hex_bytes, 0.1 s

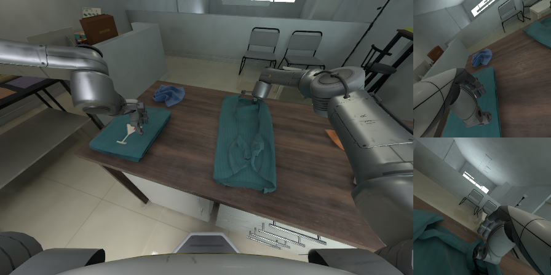R 322 499 788, 16 91 37, 35 -41 84, 30, tips 15 27 133, 25 74 135, 7 74 135, -11 74 131. L -250 376 387, 0 100 0, 13 0 -99, 42, tips 14 -21 134, 25 -80 136, 7 -80 135, -11 -81 131. Base. Head 0 49. Camera 1378, 0 75 66, 100 0 0

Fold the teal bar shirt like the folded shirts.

800800800800800800A01800800800800800800800800800800800800800800800800800800972800800800800800800800800800800800800800800800800800
